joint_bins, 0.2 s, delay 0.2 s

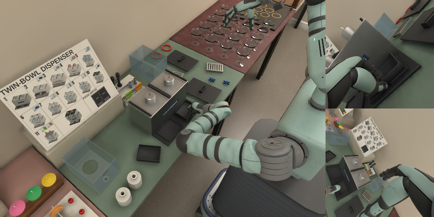R joints 132 70 -71 106 140 -101 78, 403 -101 1323, 0 0 -100, 91 42 0, 81, tips 13 -10 103, 18 89 104, 3 90 105. L joints 68 24 -88 102 44 -112 142, 475 3 829, 31 5 -95, -95 -7 -31, 0, tips 12 -33 104, 17 -43 105, 4 -44 106. Torso joints 257. Base. Camera 123 684 1807, 39 -48 -78, -77 -64 1

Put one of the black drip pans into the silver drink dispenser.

128 128 128 128 128 128 128 255 128 128 128 128 128 128 128 128 128 128 128 128 128 128 128 128 0 128 128 128 128 128 128 128 128 128 128 128 128 128
